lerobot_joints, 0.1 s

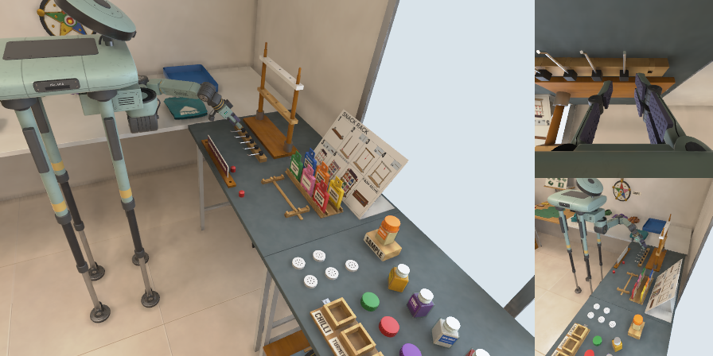R joints -87 85 82 138 118 74 128, 689 107 880, 64 0 -77, 0 100 0, 36. Torso joints 618. Base. Camera 86 -1321 1772, 39 68 -62, 90 -43 9
{"j1.pos": -87.3, "j2.pos": 85.0, "j3.pos": 81.8, "j4.pos": 137.7, "j5.pos": 118.4, "j6.pos": 73.7, "j7.pos": 127.6, "grip.pos": 30, "t1.pos": 617.8, "forward.pos": 0.0, "left.pos": 0.0, "turn_left.pos": 0.0}

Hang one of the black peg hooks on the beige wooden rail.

{"j1.pos": -86.1, "j2.pos": 84.0, "j3.pos": 84.4, "j4.pos": 135.8, "j5.pos": 121.1, "j6.pos": 72.5, "j7.pos": 127.8, "grip.pos": 30, "t1.pos": 617.8, "forward.pos": 0.1, "left.pos": 0.0, "turn_left.pos": 0.0}
